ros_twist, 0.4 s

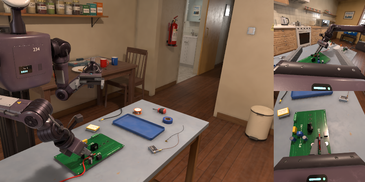R 615 -95 55, 6 67 -74, 100 -8 0, 7. L 434 107 239, 65 -75 -7, -75 -66 1, 110. Base. Camera 1176 -612 590, -51 79 -34, 83 56 5

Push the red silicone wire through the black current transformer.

right_twist: {linear: {x: 0.003, y: 0.019, z: -0.001}, angular: {x: -0.14, y: 0.02, z: 0.00}}
right_gripper: {position: 0.012}
left_twist: {linear: {x: 0.000, y: -0.001, z: 0.000}, angular: {x: 0.00, y: 0.00, z: 0.00}}
left_gripper: {position: 0.110}
cmd_vel: {linear: {x: 0.000, y: 0.000}, angular: {z: 0.000}}
